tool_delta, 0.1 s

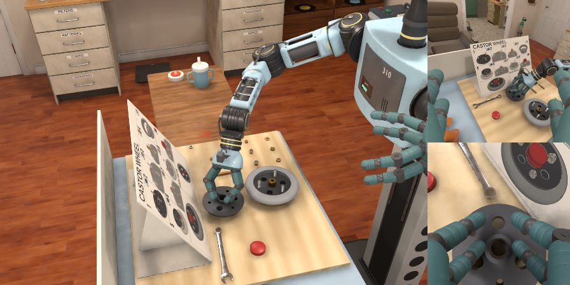R -16 867 861, -21 79 -58, -94 0 34, 24, tips 19 -21 131, 19 20 131, -19 23 132, -19 -23 132. L 267 496 606, -88 27 38, 37 -11 92, 112, tips 19 66 131, 19 -66 131, -19 -66 131, -19 66 131. Base. Camera 942, -3 62 79, 100 4 0

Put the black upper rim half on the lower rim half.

R500500500500500500501t500500500i500500500m500494498r500506498 L500500500500500500500 B500500500
